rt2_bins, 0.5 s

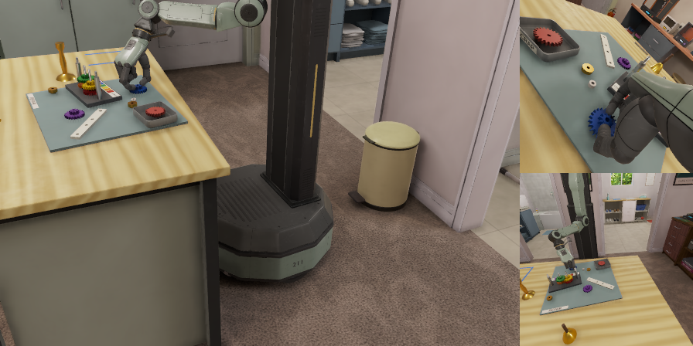R 448 -101 760, -3 6 -100, 90 44 0, 11, tips 22 34 129, 23 76 131, 8 52 79, -13 50 70. Base. Camera 823 1520 1418, -40 -75 -52, -89 45 2

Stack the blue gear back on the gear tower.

0 156 126 179 127 127 153 255 128 128 128 128 128 128 128 130 128 128 129 127 128 128 128
